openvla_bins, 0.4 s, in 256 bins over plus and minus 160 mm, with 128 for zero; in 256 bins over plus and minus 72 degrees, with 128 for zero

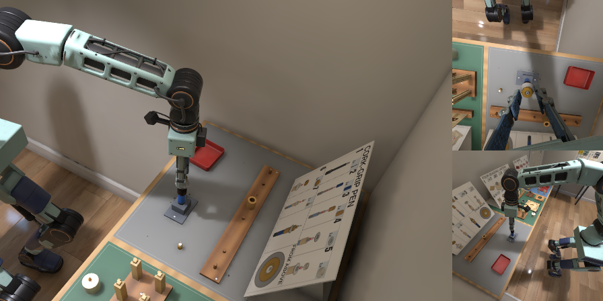R -111 60 1018, -10 66 75, 8 -74 67, 35. Base. Camera 963, 11 -67 -74

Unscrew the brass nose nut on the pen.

128 128 128 118 186 194 64 128 128 128
